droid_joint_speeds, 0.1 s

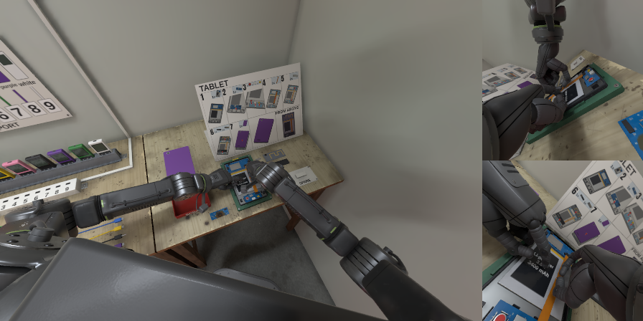R joints 29 11 -58 91 10 -62 32, 485 58 18, 4 3 -100, 87 50 5, 0, tips 16 31 91, 17 47 92, 5 37 53, -9 36 47, -18 35 43. L joints 17 52 -57 108 27 -19 19, 437 132 8, 23 -22 -95, -69 65 -32, 0, tips 27 -65 79, 24 -92 102, 4 -34 54, -8 -32 50, -19 -31 46. Torso joints 781. Base. Head 13 54. Camera 125 17 641, 57 13 -81, 22 -97 0

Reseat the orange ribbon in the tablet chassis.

[0.01, 0.00, 0.00, -0.02, 0.01, 0.01, -0.01, 1.00, 0.000, 0.000, 0.000, 0.000, 0.000, 0.000, 0.000, 0.000, 0.000, 0.000, 0.000, 0.000, 0.000, 0.000, 0.000, -0.02, -0.05, -0.02, -0.10, -0.02, 0.07, -0.02, 1.00, 0.000, 0.000, 0.000, 0.000, 0.000, 0.000, 0.000, 0.000, 0.000, 0.000, 0.000, 0.000, 0.000, 0.000, 0.000, 0.000, 0.000, 0.000, 0.00, 0.00, 0.00]
